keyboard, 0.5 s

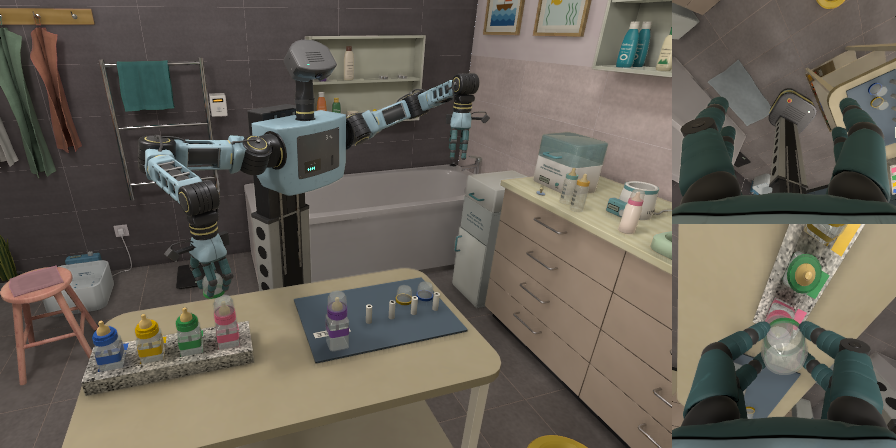R -292 548 839, 1 100 1, -67 0 74, 28, tips 19 -21 131, 19 23 131, -19 22 130, -19 -22 131. L 420 388 1433, 0 100 0, -21 0 -98, 112, tips 19 66 131, 19 -66 131, -19 -66 131, -19 66 131. Base. Camera 757, 0 42 91, 100 0 0

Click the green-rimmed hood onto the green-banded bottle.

R> a44 f17 s14 q1 x15 index 0 -1 -1
